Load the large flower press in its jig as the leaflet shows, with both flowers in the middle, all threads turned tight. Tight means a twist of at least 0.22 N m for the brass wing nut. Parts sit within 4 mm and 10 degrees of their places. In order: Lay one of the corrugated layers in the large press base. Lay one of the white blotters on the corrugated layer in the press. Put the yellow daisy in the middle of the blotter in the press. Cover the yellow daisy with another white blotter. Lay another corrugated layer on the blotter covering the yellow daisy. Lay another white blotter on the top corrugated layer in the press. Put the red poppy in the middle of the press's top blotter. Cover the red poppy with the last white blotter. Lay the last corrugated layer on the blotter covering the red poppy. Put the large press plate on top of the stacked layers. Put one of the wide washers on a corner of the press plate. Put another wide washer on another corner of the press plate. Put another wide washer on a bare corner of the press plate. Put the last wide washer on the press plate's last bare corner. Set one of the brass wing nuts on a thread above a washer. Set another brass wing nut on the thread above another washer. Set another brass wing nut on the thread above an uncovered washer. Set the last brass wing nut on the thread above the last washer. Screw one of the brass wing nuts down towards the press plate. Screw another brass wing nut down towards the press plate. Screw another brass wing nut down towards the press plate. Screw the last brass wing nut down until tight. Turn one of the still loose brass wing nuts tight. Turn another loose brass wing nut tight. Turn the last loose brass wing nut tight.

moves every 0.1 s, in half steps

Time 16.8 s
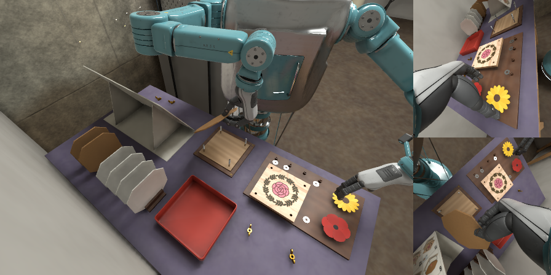C550 R514608359437571531555569452000t515538624i521553625m504552626e464555381 L607644314500600500599500515089t515505625i521402625m504401625e669602374

R549584534506486506500
R532574521505492503500
R514560510502496499500
R503534503
hold
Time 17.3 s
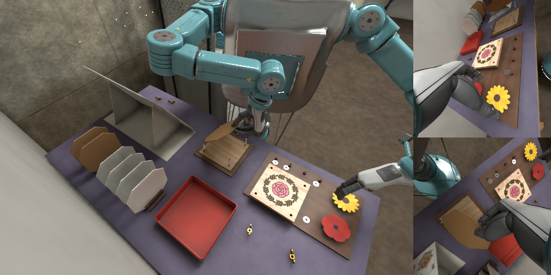C550 R521626364433568528556572459000t515538624i521553625m504552626e470564377 L607644314500600500599500515089t515505625i521402625m504401625e669602374

hold
hold
hold
R500524500501494497500i500497500m500496498
R498550501505488496500
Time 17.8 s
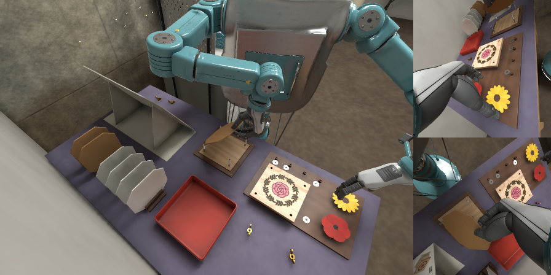C550 R521629365433569527558571461000t515538624i521554625m504552626e470566377 L607644314500600500599500515089t515505625i521402625m504401625e669602374

R499560503505488496500e500530500
R500554500503490497500
R507540496
R512528492
R514522491
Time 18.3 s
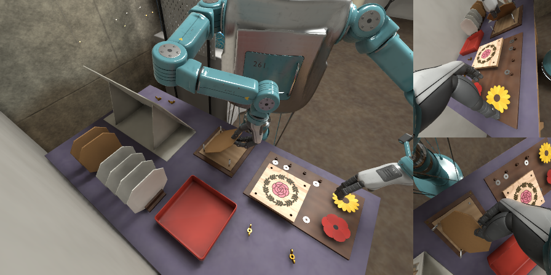C550 R522640364432569525561571466000t515538624i521554626m504552625e472572376 L607644314500600500599500515089t515505625i521402625m504401625e669602374

R510522492
R508526493
R506530494
R505532496
R503530497
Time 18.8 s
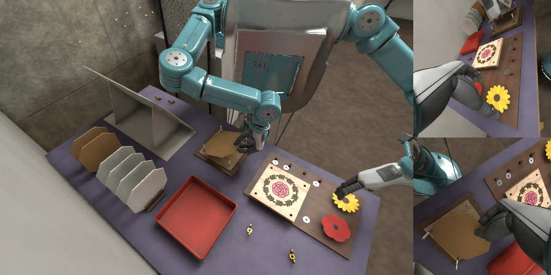C550 R525648362432569525561571466000t515538624i521554626m504553626e475577376 L607644314500600500599500515089t515505625i521402625m504401625e669602374

R505532496
R507538496
R507538496
R505534496
R503520497t501506498i500495497m500493496
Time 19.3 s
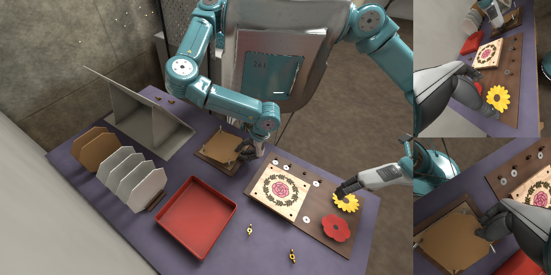C550 R526656361432569525561572466001t514538624i521555626m504554627e478583375 L607644314500600500599500515089t515505625i521402625m504401625e669602374

R502508499
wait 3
Rt501503499i500498499m501497498
Rt500501500i500500501m501500500
Rt500499500i500501500m500501500
Rt500498500i500501499m499501499
Rt500497500i500501499m499502499
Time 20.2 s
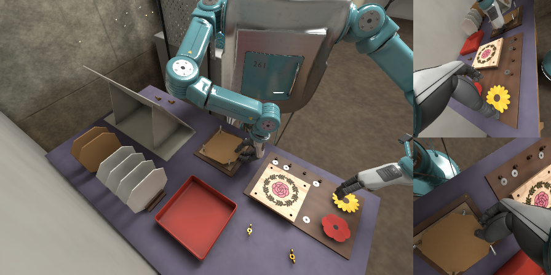C550 R526657361432570525561571466005t514536624i522557625m503556627e479583375 L607644314500600500599500515089t515505625i521402625m504401625e669602374

Rt500497500i500503500m500502500
Rt501492500i500507500m500509499
Rt501494500i499505500m501507499
Rt501497500m501504499
hold
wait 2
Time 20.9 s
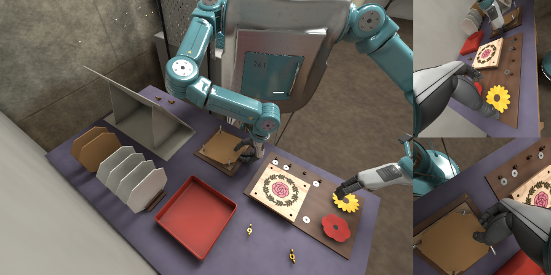C550 R526657361433570525561571466018t515530624i521563625m504563625e479583376 L607644314500600500599500515089t515505625i521402625m504401625e669602374

R505500496
R513500489
R518494486
R520484485
R514462485499500498500e510472492
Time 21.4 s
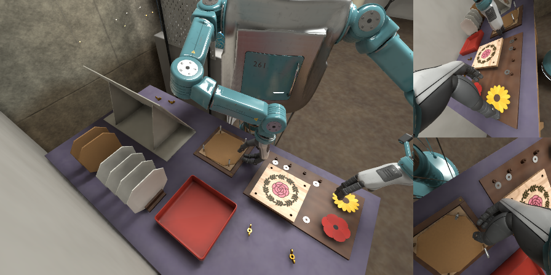C550 R530655358433570525561571466018t515530624i521563625m504563625e482583374 L607644314500600500599500515089t515505625i521402625m504401625e669602374

R499432484499500496500
R472424478495502491500
R437438468493504485500
R413452459491506480500
R405458455491506478500
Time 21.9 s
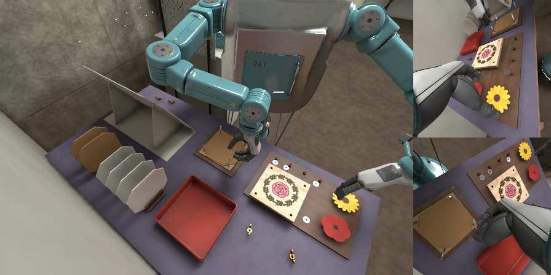C550 R519640351441578523568562461018t515530624i521563625m504563625e468573378 L607644314500600500599500515089t515505625i521402625m504401625e669602374

R405460455489506478500
R408460457489506478500
R408460457491506478500
R405462455491506478500e443488552
R406462457489506478500
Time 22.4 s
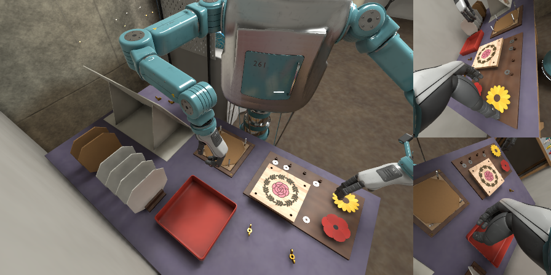C550 R495630338460590517576543452018t515530624i521563625m504563625e447570393 L607644314500600500599500515089t515505625i521402625m504401625e669602374

R406462457489506478500
R406464457491504478500
R406462457491504478500
R406462457489506478500
R406462457489506478500
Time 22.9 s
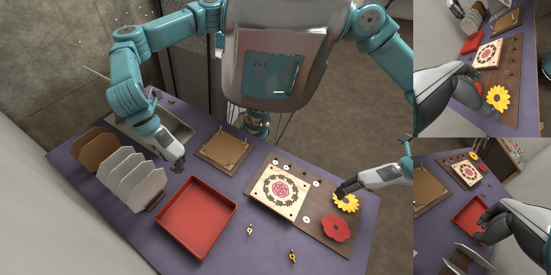C550 R468618325483598508581518444018t515530624i521563625m504563625e440570401 L607644314500600500599500515089t515505625i521402625m504401625e669602374

R408470457489506478500
R410480458489504480500
R428502467493504485500
R460528481496502493500
R484534495497502499500
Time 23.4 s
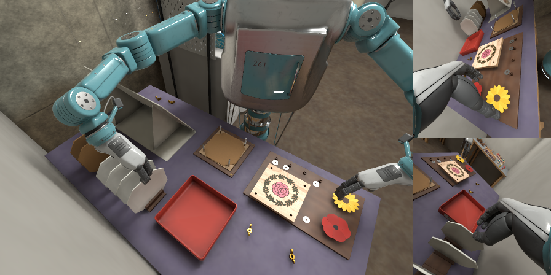C550 R451619317498600502580503441018t515530624i521563625m504563625e444572397 L607644314500600500599500515089t515505625i521402625m504401625e669602374

R496520499
hold
R500500500500500500500
hold
hold
R500518500
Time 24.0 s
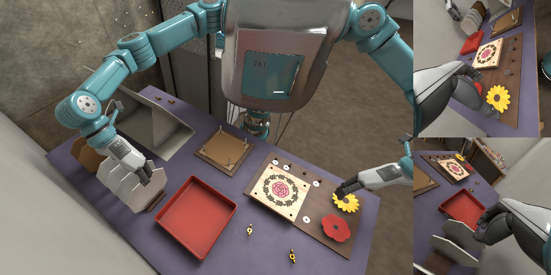C550 R450620317498600502580503440018t515530624i521563625m504563625e444573397 L607644314500600500599500515089t515505625i521402625m504401625e669602374

R500536500e500508500
R499542498
R497536499
R500522500
hold
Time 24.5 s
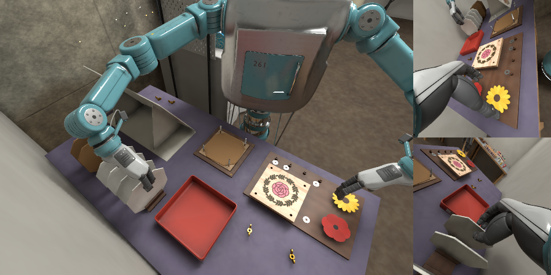C550 R450629317498600502580503440018t515530624i521563625m504563625e445576397 L607644314500600500599500515089t515505625i521402625m504401625e669602374

R500500500
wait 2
Rt500504500i500496500m500495500
hold
Ri500496500m500495500
Rt500503500i500496500m500495500
Rt500503500i500496500m500495500
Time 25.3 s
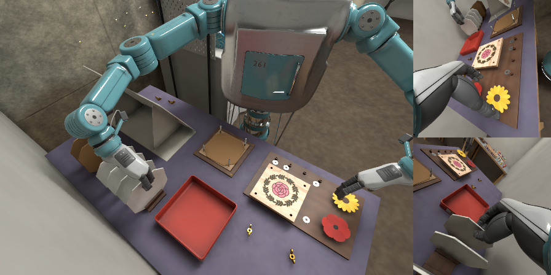C550 R450629317498600502580503440010t515534624i521559625m504558625e445576397 L607644314500600500599500515089t515505625i521402625m504401625e669602374

Ri500496500m500495500
Rt500503501i500495500m500495500
Rt500503501i500495500
Rt500501500i500497500m500499500
Rt500504498i500499499m500499499
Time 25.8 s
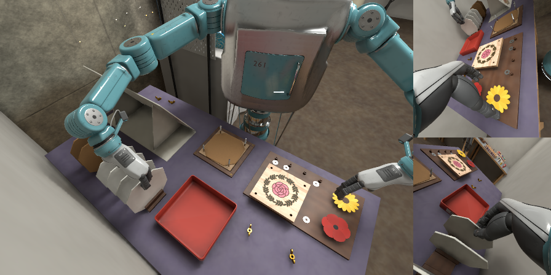C550 R450629317498600502580503440001t515536625i521552626m504552626e445576397 L607644314500600500599500515089t515505625i521402625m504401625e669602374

Rt501508497i500497498m500497498
hold
Rt501508498i500496499m501496499
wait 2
Ri499496498m500496498
hold
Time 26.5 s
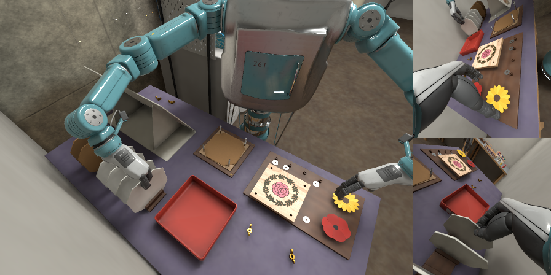C550 R450629317498600502580503440000t515538624i521552625m505552626e445576397 L607644314500600500599500515089t515505625i521402625m504401625e669602374

R503488503 L500488500
R508462506501500502500 L500466500
R526448515502504506500
R554452531502508512500 L504510501
R576462545502510514500 L504538501m500501500
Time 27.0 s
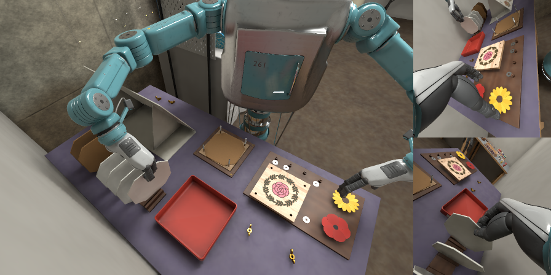C550 R456620320493600503578507438000t515538624i521552625m504551626e440572402 L608641314500600500599500515089t515505625i521402625m504401625e670601374

R589464553505512515500 L502544499
R596468557508510516500 L500538500500502500500
R599474558511508520500e500466500 L500522500
R599484558515504520500e514466479
R598494561520500521500e525472462
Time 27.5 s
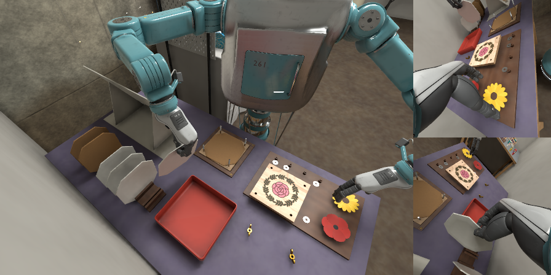C550 R481612336476596511570525433000t515538624i521552625m504551626e437564406 L608648314500600500599500514089t515505625i521402625m504401625e668603375

R596504561525498524500
R596508561527496525500
R598512562529496524500
R596514563528496522500
R594518562528494522500e583490431
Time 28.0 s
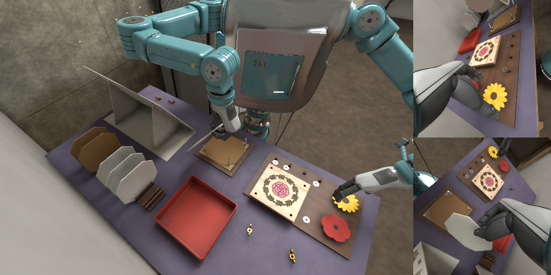C550 R506614353454583532563555445000t515538624i521552625m504551626e452560389 L608648314500600500599500514089t515505625i521402625m504401625e668603374

R588526557528494522500e590498435
R574536547523496520500e582510448
R545548529514498510500e549520471
R519548513e523526486
R503528503502500499500
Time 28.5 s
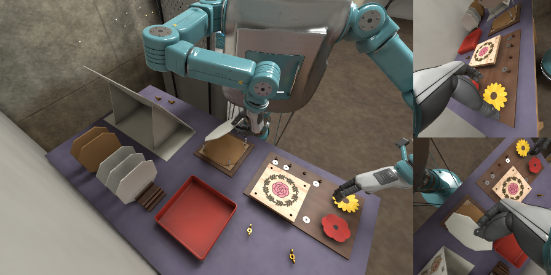C550 R521624364443570543556572458000t515538624i521552625m504551626e468563378 L608648314500600500599500514089t515505625i521402625m504401625e669604374

R500508500
R500500500
hold
hold
hold
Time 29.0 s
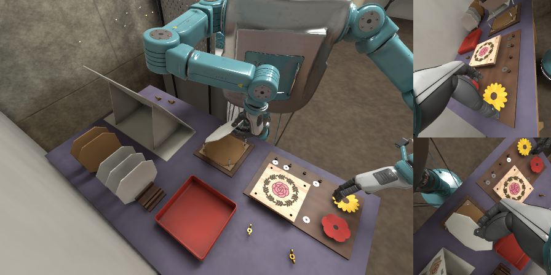C550 R521625364443570543556572458000t515538624i521552625m504551626e468564378 L608648314500600500599500514089t515505625i521402625m504401625e669604374

hold
R498524501504494499500
R496550501505488496500t500508497i500497499
R497558503505490496500
R500554500503492497500
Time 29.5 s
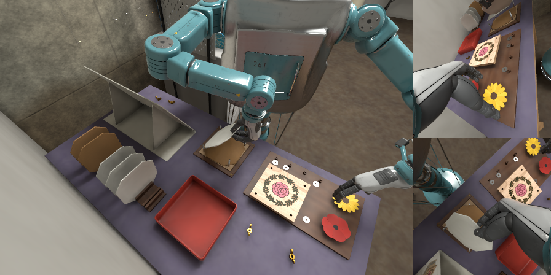C550 R521632364441570542559572463000t515538624i521552625m504551626e468569378 L608648314500600500599500514089t515505625i521402625m504401625e669604374

R507544496
R514532491
R513524489
R512524492
R508528493
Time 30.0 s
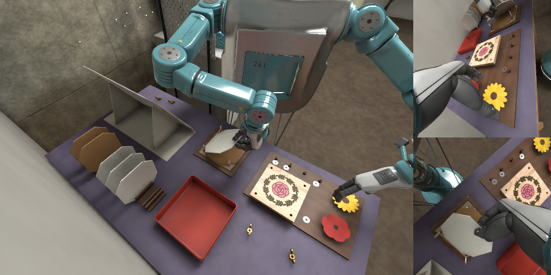C550 R523641363441569541561572466000t516538624i521553625m504551626e472575377 L608648314500600500599500514089t515505625i521402625m504401625e669604374

R507532496
R505530496
R503528497
R505532496
R507534496e514512498
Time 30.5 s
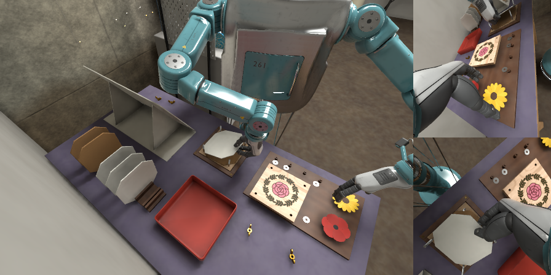C550 R524649361441570541561572466000t515539624i521553625m504552626e475580376 L608648314500600500599500514089t515505625i521402625m504401625e669604374

R505534496
R505530496t499506498i500494498m500495497
R504520499
hold
R500500500499500498500
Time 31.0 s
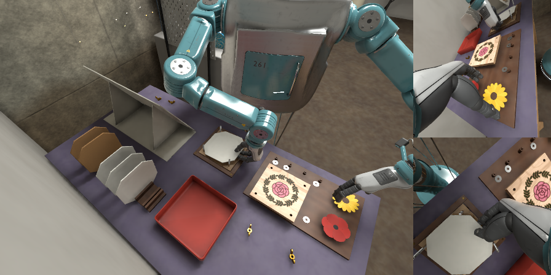C550 R526657361441569541560572466000t515538624i522555626m504552626e477582376 L608648314500600500599500514089t515505625i521402625m504401625e669604374

hold
hold
Rt500505499i499496499m501496498 L500524500
Rt500502500i500499500m500499500 L501544502
Rt500499500i500501500m500501500 L499550503
